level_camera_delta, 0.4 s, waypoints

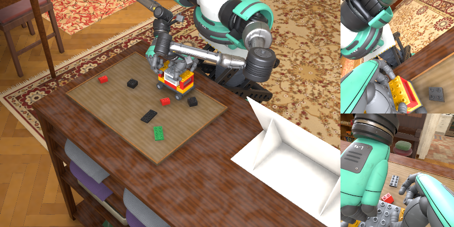R -26 1040 1284, 35 85 -39, -66 -8 -75, 23, tips 17 21 106, 16 74 108, 6 43 74, -10 40 66, -21 39 60. L 49 1045 1262, -1 100 1, -68 0 -73, 36, tips 17 -12 111, 16 -82 112, 7 -45 63, -10 -43 56, -22 -41 51. Base. Camera 1969, -1 70 71, 100 1 0

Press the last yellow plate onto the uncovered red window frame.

R500502499500500500499t500500500i500500500m500500499r500500500l500500501 L500512499500500500485t502474493i503525492m500500500r500500500l501500501
